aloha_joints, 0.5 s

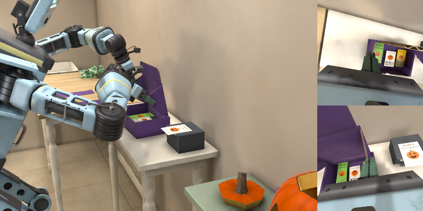R joints 98 39 -67 122 30 -89 68, 586 -148 149, 78 4 -63, 5 -100 0, 2. L joints 137 23 -98 96 82 -80 73, 587 71 174, 39 0 -92, -2 -100 -1, 2. Torso joints 344. Base. Camera 88 -1473 584, 35 88 -30, 93 -38 -2
[2.393, 0.396, -1.717, 1.672, 1.437, -1.391, 1.271, 0.02, 1.717, 0.681, -1.164, 2.132, 0.527, -1.552, 1.186, 0.02, 0.344, 0.000, 0.000, 0.000]

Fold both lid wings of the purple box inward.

[2.377, 0.402, -1.849, 2.024, 0.946, -1.418, 1.850, 0.00, 1.571, 0.681, -1.369, 2.240, -0.083, -1.567, 1.476, 0.00, 0.345, 0.000, 0.000, 0.000]
